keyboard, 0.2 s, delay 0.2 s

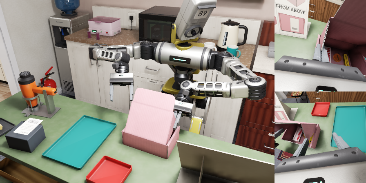R -84 603 988, -1 67 -74, -100 3 5, 81. L 146 665 850, -39 45 -80, -90 -1 43, 2. Base. Camera 770, -1 50 87, 100 2 0

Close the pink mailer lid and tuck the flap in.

R> a1 r29 s26 i4 q7 l2 L> x2
